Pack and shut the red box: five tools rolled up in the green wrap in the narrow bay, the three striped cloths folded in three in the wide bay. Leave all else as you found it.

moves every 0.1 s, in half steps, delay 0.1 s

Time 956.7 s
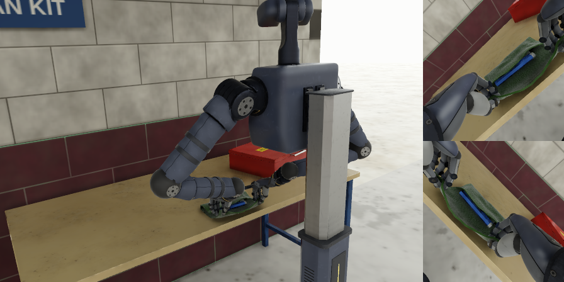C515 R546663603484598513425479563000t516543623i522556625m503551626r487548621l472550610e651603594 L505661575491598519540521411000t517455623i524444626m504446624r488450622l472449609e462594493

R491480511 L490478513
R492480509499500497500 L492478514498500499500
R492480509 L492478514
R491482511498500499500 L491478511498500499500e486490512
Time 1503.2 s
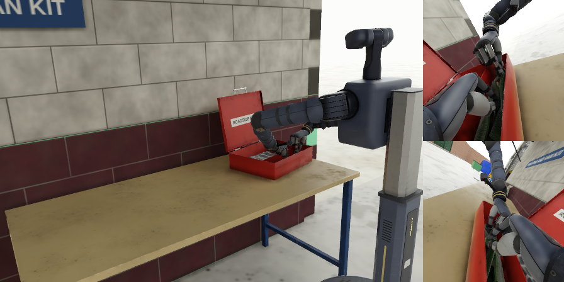C515 R620646736474592469420462454000t515541625i522555626m507545563r490543556l478542551e715598723 L603656727535591524462537415000t516462625i517446626m507455563r490457556l478458551e554578634

L507504497495508497500
L505504499495508497500
L505504499495506497500
L507504497496506500500
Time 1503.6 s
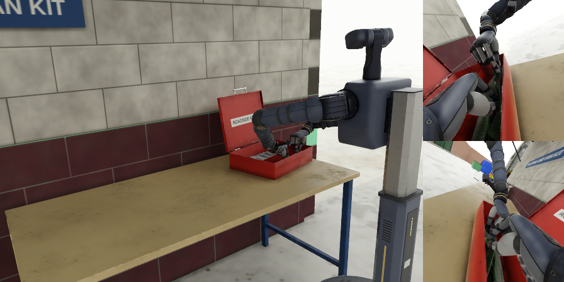C515 R620646736474592469420462454000t515541625i522555626m507545563r490543556l478542551e715598723 L604657726538591518459534416000t516462625i517446626m507455563r490457556l478458551e555577637

L505506496496504500500
L504506498497504498500
L504506498498504499500
L504506498497504501500
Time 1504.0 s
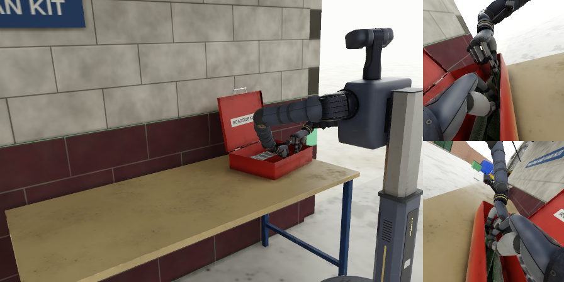C515 R620646736474592469420462454000t515541625i522555626m507545563r490543556l478542551e715598723 L605658725540591514456532416000t516462625i517446626m507455563r490457556l478458551e557576639

L504506498496504500500
L504504498497504498500
L504504498498504499500
L504506498497502501500
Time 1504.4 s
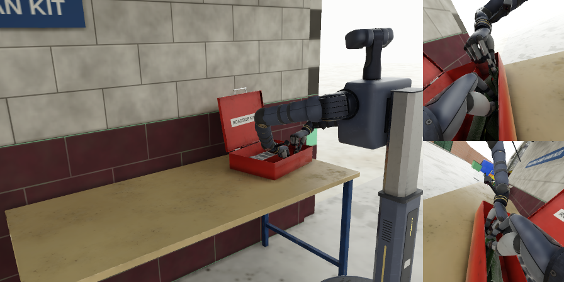C515 R620646736474592469420462454000t515541625i522555626m507545563r490543556l478542551e715598723 L606659725541591511454531417000t516462625i517446626m507455563r490457556l478458551e558576640

L504504498497502501500
hold
hold
hold
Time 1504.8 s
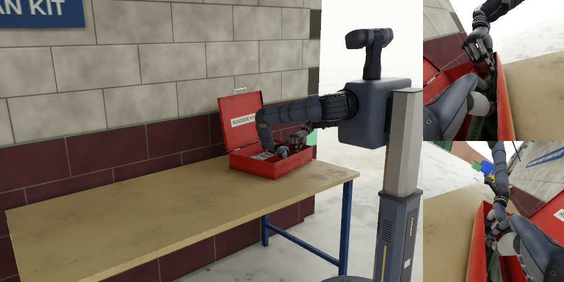C515 R620646736474592469420462454000t515541625i522555626m507545563r490543556l478542551e715598723 L607660725541591509453529417000t516462625i516446626m507455563r490457556l478458551e559576641

hold
Lt501482493i503518493r500500501
Lt500492496i501508496m500501504r500502503l501501502
Lt499504499i499495499m500501506r500501505l501502506
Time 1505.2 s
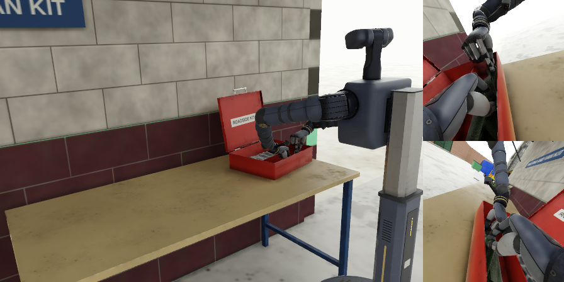C515 R620646736474592469420462454000t515541625i522555626m507545563r490543556l478542551e715598723 L607660725541591509453529417000t516462625i516446626m507455563r490457556l478458551e559576641

Lt500508500i499489500m500502507r500501505l501502507
Lt500510500i499489499m500500507
Lt500509501i499492500r500500502l500501502
Lt500508500i500498500m500500502r500500502l500500502
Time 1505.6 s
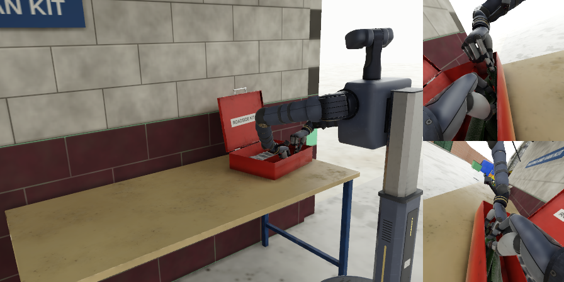C515 R620646736474592469420462454000t515541625i522555626m507545563r490543556l478542551e715598723 L607660725541591509453529417005t515467624i515437625m507457571r490459562l479461558e559576641

Lm500500501r500500502
Lt500506501i500501500r500500502
L499496497
L499490497r500501501
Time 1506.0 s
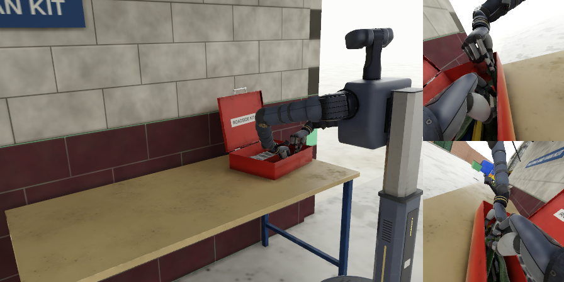C515 R620646736474592469420462454000t515541625i522555626m507545563r490543556l478542551e715598723 L607660725541591509453529417010t515471623i515435625m507457574r490459564l479461560e559576641

L499488495r500501501
L497486493r500501501
L497486493t501502501
L497486493t501495499i500505499l500500499
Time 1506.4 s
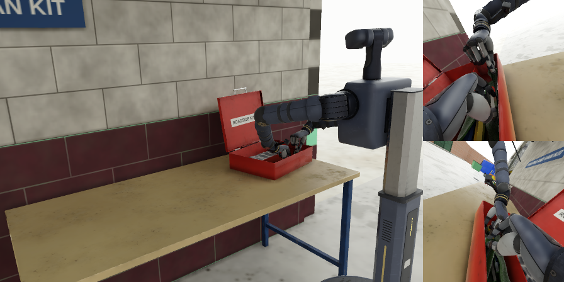C515 R620646736474592469420462454000t515541625i522555626m507545563r490543556l478542551e715598723 L606658724541591509453529417012t514473624i515435625m507456574r490460566l479461560e558574641

L494486494t502489497i501510497m500500497r500500497l500500497
L494486494t502488497i502511497l501500497
L494486494t501493499i501505499m500500497r500500497
L493486496t500499500i500500501m500500497r500500497l501499497
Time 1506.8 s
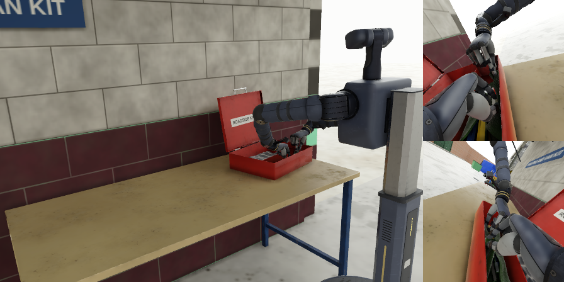C515 R620646736474592469420462454000t515541625i522555626m507545563r490543556l478542551e715598723 L605655723541591509453529417000t515464622i516444623m507456571r490460564l479461557e556571639

L493488496i499498501m500500497
L496492495t499502501i499498501m500500497r500500497l500500498
L498494496t500503501i500498501r500499498l500499499
L497496498t500503501i500497501m499500500r499499500
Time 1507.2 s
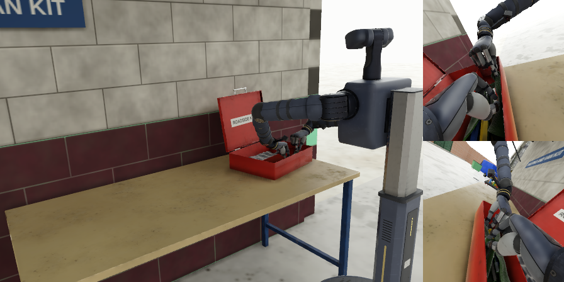C515 R620646736474592469420462454000t515541625i522555626m507545563r490543556l478542551e715598723 L604653722541591509453529417000t515463622i516444624m507456568r490460560l479460555e555569638

L498498499t500502501m500500502r499499502l500500501
Lm500500503l500501502
Lt500501501r500500503l500501502
Li499499500m500500502l500501502
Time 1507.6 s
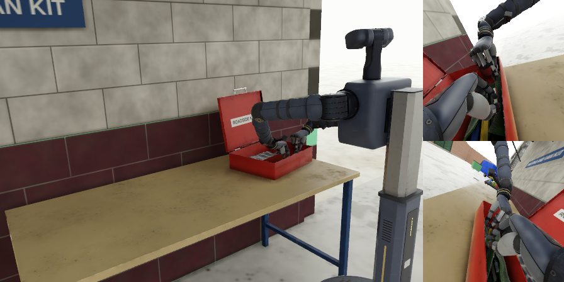C515 R620646736474592469420462454000t515541625i522555626m507545563r490543556l478542551e715598723 L603652721541591509453529417002t515466624i516441625m507456569r490459561l479460555e555569638

Lt500501500m500500502r500500502
Ll501500501
Lm500500502r500500501l501500501
hold
Ll500500501
Lr500500501
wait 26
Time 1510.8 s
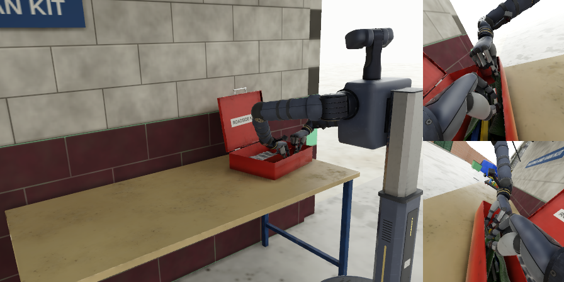C515 R620646736474592469420462454000t515541625i522555626m507545563r490543556l478542551e715598723 L603652721541591509453529417003t515467624i516440625m507456573r490459565l479461559e555569638

hold
hold
hold
hold
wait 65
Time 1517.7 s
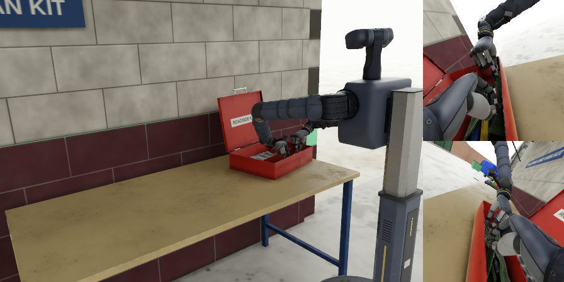C515 R620646736474592469420462454000t515541625i522555626m507545563r490543556l478542551e715598723 L603652721541591509453529417003t515467624i516440625m507456573r490459565l479461559e555569638

hold
hold
hold
hold
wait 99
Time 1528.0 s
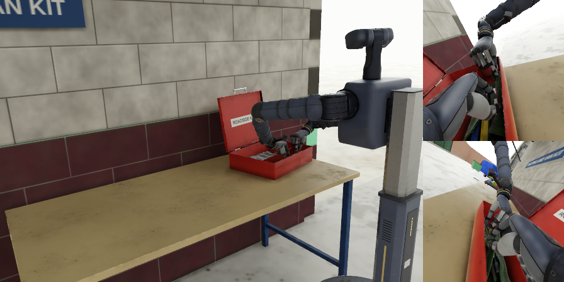C515 R620646736474592469420462454000t515541625i522555626m507545563r490543556l478542551e715598723 L603652721541591509453529417003t515467624i516440625m507456573r490459565l479461559e555569638

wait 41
L497498498500496500500
L492496498501494503500
L491494499501492505500t500503501i499496501m499500501r500500501l500500501
L491494499500490507500t500504501
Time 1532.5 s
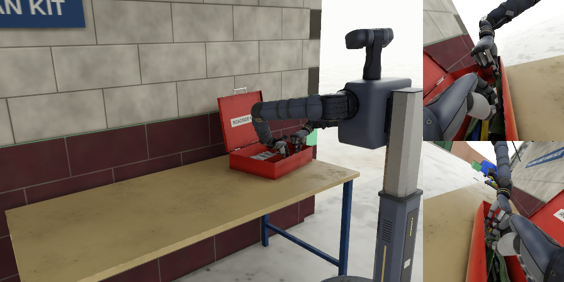C515 R620646736474592469420462454000t515541625i522555626m507545563r490543556l478542551e715598723 L603652721540591510454529416003t515467624i516440625m507456573r490459565l479461559e554568637

L492496498500490504500m500500501
L490496497500492504500t500502500
L489496498500492504500
L491496499501492505500
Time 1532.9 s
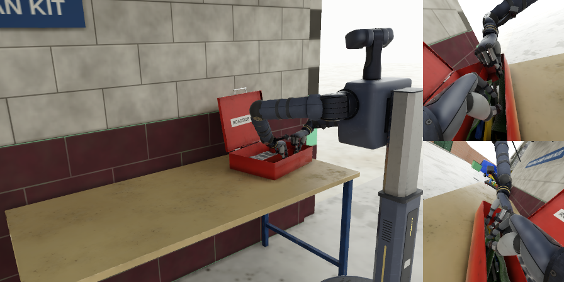C515 R620646736474592469420462454000t515541625i522555626m507545563r490543556l478542551e715598723 L600651721535593513459527413009t515470625i515437626m506456574r490459566l478461559e552566635

L491496499501492505500
L489494498499492506500t500495500i501505500
L490496497499490506500t500494500i501506500
L491500495500492504500t500494500i501507500
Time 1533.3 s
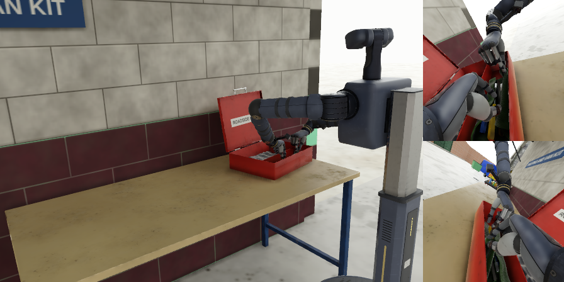C515 R620646736474592469420462454000t515541625i522555626m507545563r490543556l478542551e715598723 L598650721531594515464526410008t515470625i515438626m506456574r490459566l478461559e551564634

L490500494500492504500t500494500i500507500
L490498497500492504500t500495500i501507500
L490500497500492504500t500495500
L491500495500492504500t500496499
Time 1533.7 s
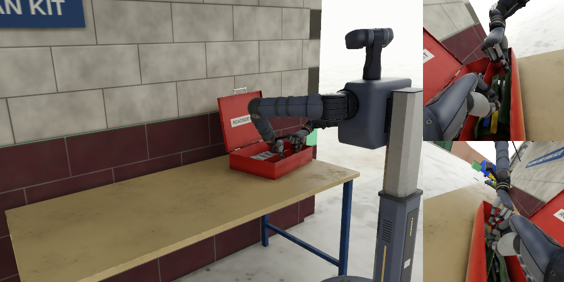C515 R620646736474592469420462454000t515541625i522555626m507545563r490543556l478542551e715598723 L596650720526595516469524408000t515462625i516446626m506456574r490459566l478461559e550562633

L491500495500492504500t501491497i502510497m500500499r500500499l501500499
L491502495498492503500t502481492i503521491m500500497r500500497l501500497
L491504495498494503500t501491497i501512496
L492502493500494504500t500497499i499504499m500500497r500500497l501500497
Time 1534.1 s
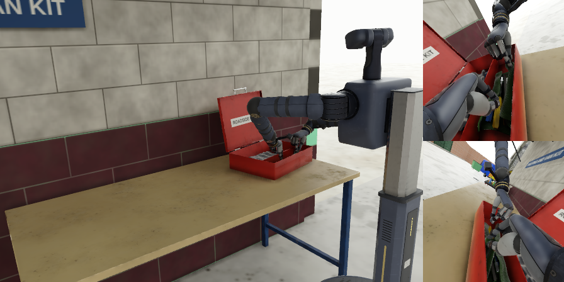C515 R620646736474592469420462454000t515541625i522555626m507545563r490543556l478542551e715598723 L593650719522596517474523406000t515459624i518450625m506456573r490459565l479461558e549562632

L492502493500492504500i500503499m500500497r500500497l500500498
L491502495498492503500t501497499i501501500m500500497r500499498l500499498
L491502495498494503500m500500499r500499500l500499500
L491502495500494504500t501495498i501503499l500500501
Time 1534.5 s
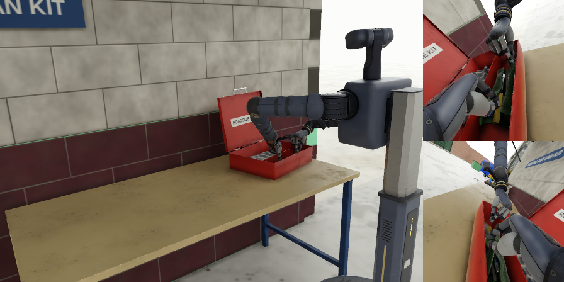C515 R620646736474592469420462454000t515541625i522555626m507545563r490543556l478542551e715598723 L591651718518597517478521405000t514461625i517450625m506456569r490459561l479460555e549561631

L490502494500492504500
L491502495498492503500r500500499l501500500
L491502495498494503500l500500499
L491502495500494504500l500500499
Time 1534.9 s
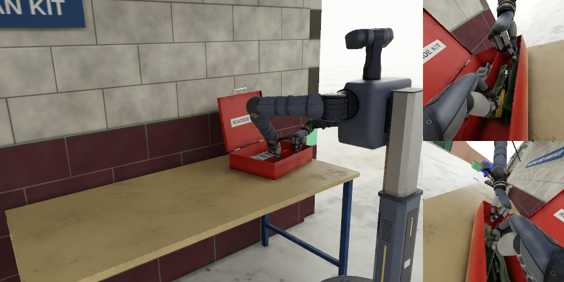C515 R620646736474592469420462454000t515541625i522555626m507545563r490543556l478542551e715598723 L589652717515597517483520404000t515460624i518449626m506456569r490459561l479460556e548561630

L491502495500494504500
L492504493498494503500m500500499
L492502493498492503500
L491502495498492503500
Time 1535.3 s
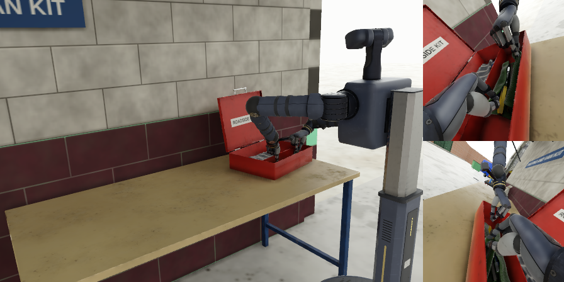C515 R620646736474592469420462454000t515541625i522555626m507545563r490543556l478542551e715598723 L587652716511598517486518403000t515460624i518449626m506456569r490459561l478460555e548560629

L491502495500494504500
L491504495500494504500i500503499
L492504493498492503500
L492504493498492503500t500497499e503492507
